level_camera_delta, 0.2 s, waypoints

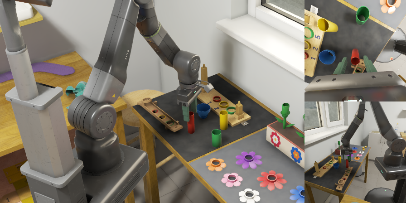R 48 1137 1576, 0 100 0, -51 0 -86, 51. Base. Camera 1966, -5 56 83, 100 9 0

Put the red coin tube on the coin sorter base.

R500532500500501501500 B500500500
